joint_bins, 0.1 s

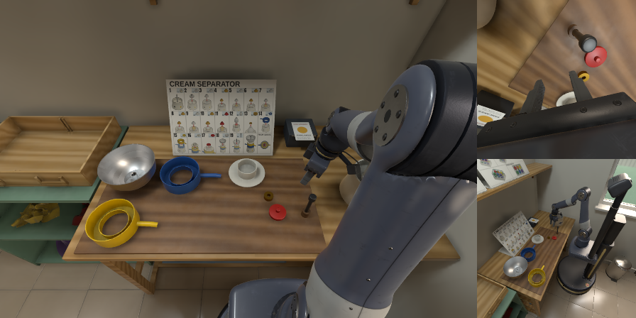R joints 15 23 100 11 55 -79, 447 -65 131, 9 14 -99, -84 54 0, 46. Torso joints 436. Base. Head 0 48. Camera 19 154 680, 67 0 -74, 0 -100 0

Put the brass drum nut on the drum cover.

112 132 131 118 122 151 106 128 128 128 128 128 128
